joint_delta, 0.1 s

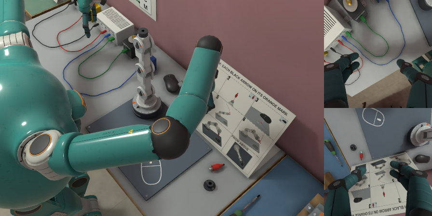R joints 127 62 -93 86 115 -90 -44, 532 -182 285, -1 1 -100, -3 100 1, 54, tips 0 -36 146, 12 35 147, -12 35 147. L joints 20 98 20 122 -72 104 -76, 336 390 247, -1 -1 -100, -45 -89 1, 87, tips 0 52 145, 12 -51 147, -12 -51 147. Torso joints 442. Base. Camera 134 -728 1123, 26 55 -79, 90 -43 0

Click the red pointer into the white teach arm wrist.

R460526483511473541489500t500501500i500500500m500500500 L415487557508475482434501t500500500i500499500m500499500 T498 B500500500
